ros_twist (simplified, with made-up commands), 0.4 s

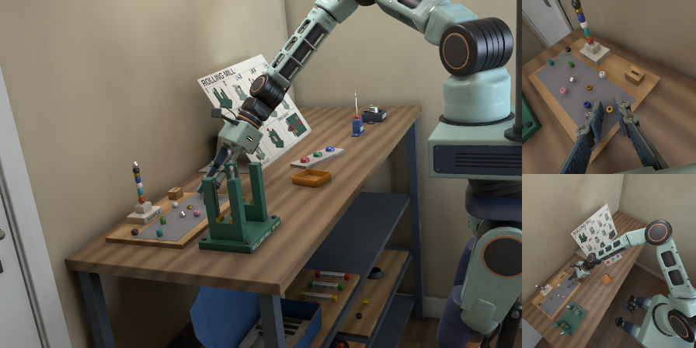R 638 121 37, 40 58 -71, 82 -57 0, 23. Base. Camera -129 1299 516, 44 -84 -31, -90 -43 -12

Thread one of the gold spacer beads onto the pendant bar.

twist: {linear: {x: 0.000, y: 0.000, z: 0.001}, angular: {x: 0.00, y: 0.00, z: 0.00}}
gripper: {position: 0.009}
cmd_vel: {linear: {x: 0.000, y: 0.000}, angular: {z: 0.000}}
